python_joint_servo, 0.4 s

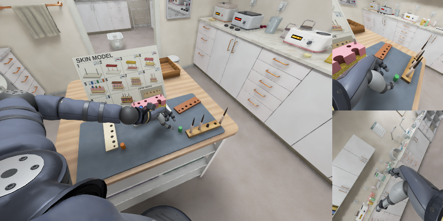R joints 63 102 -16 142 -137 102 -16, 375 -474 523, 98 -20 0, -20 -97 -11, 96, tips 15 -12 123, 21 106 124, 4 106 125, -13 107 122, -28 104 102. L joints 67 72 -97 125 19 -25 118, 482 164 65, 11 -71 -69, -99 -15 0, 20, tips 15 -22 124, 15 -71 125, 6 -44 74, -10 -40 66, -21 -39 59. Torso joints 696. Base. Head 25 47. Camera 122 33 558, 62 29 -73, 42 -91 0
right.servo_j([1.093, 1.784, -0.277, 2.486, -2.392, 1.772, -0.280])
right.gripper.move(0.096)
right.move_thumb(0.015, -0.012, 0.123)
right.move_index(0.021, 0.106, 0.124)
right.move_middle(0.004, 0.106, 0.125)
right.move_ring(-0.013, 0.107, 0.122)
right.move_little(-0.028, 0.104, 0.102)
left.servo_j([1.176, 1.250, -1.691, 2.173, 0.329, -0.433, 2.065])
left.gripper.move(0.020)
left.move_thumb(0.015, -0.022, 0.124)
left.move_index(0.015, -0.071, 0.125)
left.move_middle(0.006, -0.044, 0.074)
left.move_ring(-0.010, -0.040, 0.066)
left.move_little(-0.021, -0.039, 0.059)
torso.move(0.696)
base.move(0.000, 0.000, 0.000)
head.move(0.431, 0.814)

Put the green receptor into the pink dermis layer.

right.servo_j([1.094, 1.785, -0.276, 2.487, -2.391, 1.773, -0.280])
left.servo_j([1.083, 1.140, -1.637, 2.139, 0.221, -0.504, 2.143])
left.move_middle(0.006, -0.044, 0.075)
head.move(0.428, 0.814)
